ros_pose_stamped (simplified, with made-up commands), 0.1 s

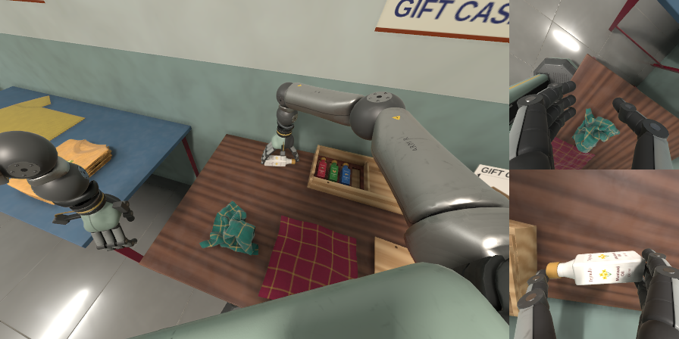R 668 -248 923, 0 0 -100, 24 97 0, 126, tips 0 -78 144, 23 77 145, 0 77 145, -23 71 148. L 410 302 1014, -1 0 -100, 100 -1 -1, 56, tips 0 38 145, 23 -36 146, 0 -36 146, -23 -36 146. Base. Head -12 50. Camera 131 -15 1533, 63 -14 -77, -21 -98 0
right_pose: {position: {x: 0.6683, y: -0.2482, z: 0.9231}, orientation: {x: 0.123, y: 0.992, z: 0.002, w: 0.001}}
right_gripper: {position: 0.1261}
right_thumb: {thumb_x: 0.0000, thumb_y: -0.0780, thumb_z: 0.1436}
right_index: {index_x: 0.0230, index_y: 0.0771, index_z: 0.1447}
right_middle: {middle_x: 0.0000, middle_y: 0.0773, middle_z: 0.1446}
right_ring: {ring_x: -0.0230, ring_y: 0.0706, ring_z: 0.1476}
left_pose: {position: {x: 0.4099, y: 0.3024, z: 1.0145}, orientation: {x: -0.711, y: -0.703, z: 0.001, w: 0.003}}
left_gripper: {position: 0.0558}
left_thumb: {thumb_x: 0.0000, thumb_y: 0.0379, thumb_z: 0.1451}
left_index: {index_x: 0.0230, index_y: -0.0356, index_z: 0.1464}
left_middle: {middle_x: 0.0000, middle_y: -0.0356, middle_z: 0.1464}
left_ring: {ring_x: -0.0230, ring_y: -0.0356, ring_z: 0.1464}
base: {forward: 0.0000, left: 0.0000, turn_left: 0.000}
head: {pan: -0.210, tilt: 0.871}

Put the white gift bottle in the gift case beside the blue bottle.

right_pose: {position: {x: 0.6556, y: -0.2857, z: 0.9424}, orientation: {x: 0.057, y: 0.998, z: -0.003, w: -0.010}}
right_gripper: {position: 0.1226}
right_thumb: {thumb_x: 0.0000, thumb_y: -0.0653, thumb_z: 0.1489}
right_index: {index_x: 0.0230, index_y: 0.0687, index_z: 0.1482}
right_middle: {middle_x: 0.0000, middle_y: 0.0677, middle_z: 0.1482}
right_ring: {ring_x: -0.0230, ring_y: 0.0699, ring_z: 0.1480}
left_pose: {position: {x: 0.4100, y: 0.3024, z: 1.0144}, orientation: {x: -0.711, y: -0.704, z: 0.001, w: 0.003}}
left_gripper: {position: 0.0553}
left_thumb: {thumb_x: 0.0000, thumb_y: 0.0380, thumb_z: 0.1452}
left_index: {index_x: 0.0230, index_y: -0.0359, index_z: 0.1465}
left_middle: {middle_x: 0.0000, middle_y: -0.0359, middle_z: 0.1465}
left_ring: {ring_x: -0.0230, ring_y: -0.0359, ring_z: 0.1465}
base: {forward: 0.0002, left: 0.0001, turn_left: 0.000}
